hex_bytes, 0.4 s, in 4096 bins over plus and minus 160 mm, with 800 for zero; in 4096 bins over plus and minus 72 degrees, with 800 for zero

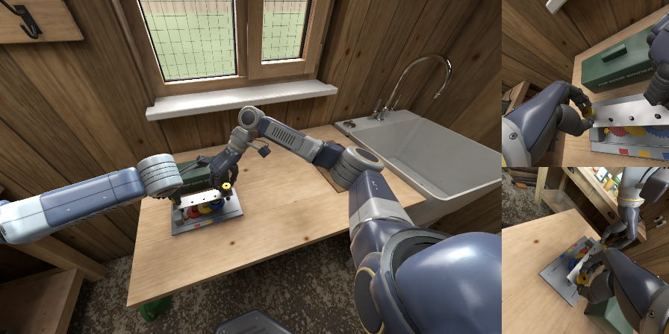R -82 457 387, 0 100 0, -84 0 -54, 19, tips 15 31 123, 24 65 125, 6 64 124, -10 40 61, -21 40 55. L -238 456 332, 0 100 0, 65 0 -76, 18, tips 15 -30 124, 24 -64 125, 5 -63 124, -10 -40 61, -21 -40 55. Base. Head -18 43. Camera 544, 0 69 72, 100 0 0

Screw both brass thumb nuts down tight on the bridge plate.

80380A7FD808809C91F4F7FD80E7F48017FA7F480080080080280C7CD7F97FF7E37FD80280B804801C80F737FC7EF7FB8008008008008008008037F87D07F57F97E0800800800800800
